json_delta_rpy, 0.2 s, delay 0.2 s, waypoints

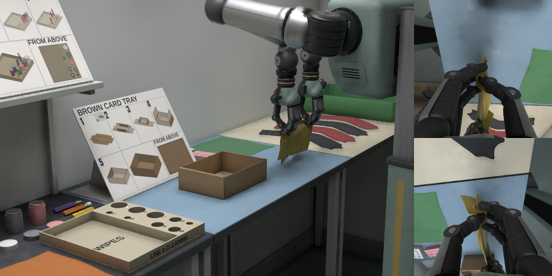R 408 -138 130, 1 0 -100, -99 -17 -1, 0, tips 0 -5 143, 23 1 144, 0 12 148, -23 2 144. L 376 31 130, 0 1 -100, 99 17 0, 0, tips 0 0 141, 23 -1 144, 0 -15 149, -23 -3 145. Base. Camera -1010 1658 646, 71 -65 -25, -68 -74 -1

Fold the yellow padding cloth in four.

{"right": {"position": {"x": 0.2, "y": 0.2, "z": 3.3}, "rotation": {"roll": -0.1, "pitch": 0.1, "yaw": -0.1}, "thumb": {"thumb_x": 0.0, "thumb_y": 8.8, "thumb_z": -4.3}, "index": {"index_x": 0.0, "index_y": 0.1, "index_z": -0.1}, "middle": {"middle_x": 0.0, "middle_y": -13.1, "middle_z": -4.6}, "ring": {"ring_x": 0.0, "ring_y": -0.9, "ring_z": -1.0}}, "left": {"position": {"x": 0.2, "y": 0.2, "z": 3.4}, "rotation": {"roll": 0.0, "pitch": 0.1, "yaw": 0.0}, "thumb": {"thumb_x": 0.0, "thumb_y": -3.8, "thumb_z": -1.5}, "index": {"index_x": 0.0, "index_y": 1.0, "index_z": -0.4}, "middle": {"middle_x": 0.0, "middle_y": 15.9, "middle_z": -6.2}, "ring": {"ring_x": 0.0, "ring_y": 2.3, "ring_z": -1.5}}, "base": {"forward": -0.5, "left": 0.5, "turn_left": 0.0}}
